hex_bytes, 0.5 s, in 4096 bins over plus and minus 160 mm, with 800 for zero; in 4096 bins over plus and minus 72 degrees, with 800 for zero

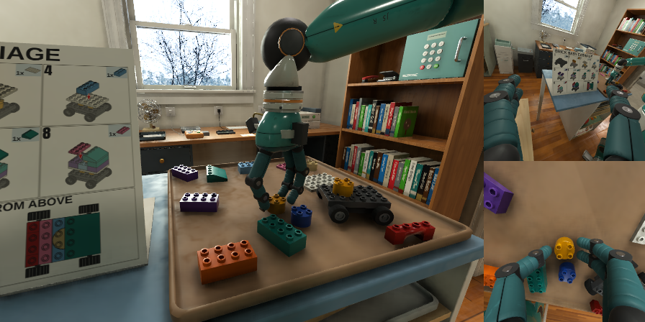R 60 171 345, -1 100 0, 78 1 62, 38, tips 0 -28 145, 12 27 146, -12 27 146. L -543 -117 -197, 14 19 97, 97 -22 -10, 126, tips 0 75 145, 12 -74 147, -12 -74 147. Base. Head -45 17. Camera 1082, 0 29 96, 100 0 0

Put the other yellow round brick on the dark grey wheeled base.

800800800800800800CFC80083E7FF8007B67FF8007B67FF800800800800800800000800800800800800800800800800800800800800800
